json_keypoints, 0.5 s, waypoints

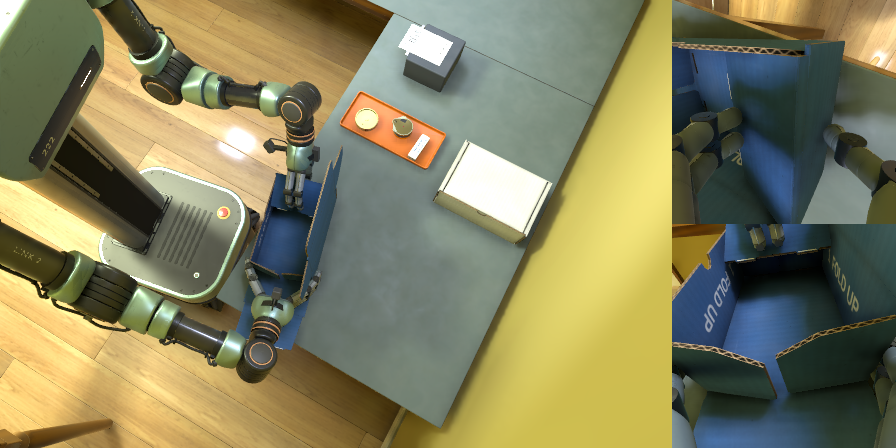R 521 -85 32, -13 88 -47, 99 10 -9, 126, tips 0 -85 140, 12 75 145, -12 76 145. L 495 96 59, 13 -48 -87, -3 87 -49, 66, tips 0 42 146, 12 -41 146, -12 -42 147. Base. Camera 713 -256 1198, -10 26 -96, 94 34 -1
{"right": {"points": [536.5, -190.3, 87.6, 448.5, -92.5, 38.2, 593.3, -77.9, 25.3], "thumb": [0.0, -85.2, 139.7], "index": [11.5, 75.3, 144.7], "middle": [-11.5, 76.4, 145.1]}, "left": {"points": [479.2, 153.6, 163.1, 493.7, 133.4, 38.0, 496.3, 58.4, 80.1], "thumb": [0.0, 41.6, 145.5], "index": [11.5, -41.4, 146.3], "middle": [-11.5, -41.7, 146.8]}, "base": [0.0, 0.0, 0.000]}

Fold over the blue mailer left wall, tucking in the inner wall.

{"right": {"points": [536.7, -190.7, 87.6, 448.8, -93.0, 38.1, 593.6, -78.5, 25.0], "thumb": [0.0, -70.2, 146.7], "index": [11.5, 64.8, 148.6], "middle": [-11.5, 62.9, 149.8]}, "left": {"points": [479.6, 153.1, 162.9, 493.8, 132.5, 38.1, 496.3, 58.3, 79.7], "thumb": [0.0, 40.4, 145.5], "index": [11.5, -41.1, 146.9], "middle": [-11.5, -41.3, 146.8]}, "base": [0.0, -0.1, 0.000]}
